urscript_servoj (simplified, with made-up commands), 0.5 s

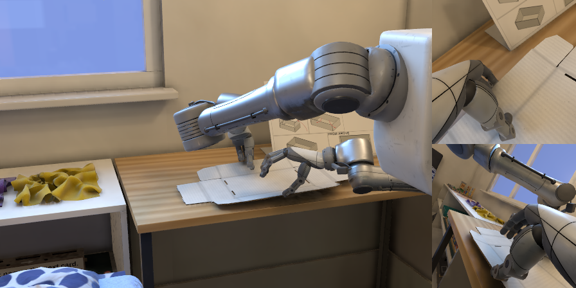R joints 31 20 -68 107 -10 -29 55, 510 174 824, 27 58 -77, 50 60 63, 63, tips 12 9 134, 25 89 135, 6 89 135, -11 89 131. L joints 56 41 -57 82 67 -60 31, 733 153 794, -27 -15 -95, -91 37 20, 28, tips 15 -20 122, 16 -81 124, 7 -47 80, -11 -43 71. Torso joints 674. Base. Camera -709 713 1305, 92 -28 -27, -29 -96 -1
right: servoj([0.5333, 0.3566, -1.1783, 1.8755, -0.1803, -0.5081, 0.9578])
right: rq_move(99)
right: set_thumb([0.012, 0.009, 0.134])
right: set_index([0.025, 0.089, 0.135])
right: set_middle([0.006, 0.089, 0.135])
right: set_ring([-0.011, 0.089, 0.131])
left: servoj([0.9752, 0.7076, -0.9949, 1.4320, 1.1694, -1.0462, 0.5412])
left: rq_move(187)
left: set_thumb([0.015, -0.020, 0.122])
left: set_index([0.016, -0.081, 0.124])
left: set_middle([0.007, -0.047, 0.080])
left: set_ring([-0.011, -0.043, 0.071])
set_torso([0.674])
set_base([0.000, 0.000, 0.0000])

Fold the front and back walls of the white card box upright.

right: servoj([0.5621, 0.3645, -1.1707, 1.8786, -0.1792, -0.5010, 0.9442])
right: rq_move(137)
right: set_thumb([0.013, 0.018, 0.134])
left: servoj([0.9797, 0.7321, -0.9865, 1.4842, 1.1814, -1.0835, 0.5719])
left: rq_move(219)
left: set_thumb([0.015, -0.020, 0.123])
left: set_index([0.017, -0.077, 0.123])
left: set_ring([-0.011, -0.043, 0.072])
set_base([0.000, 0.000, 0.0002])
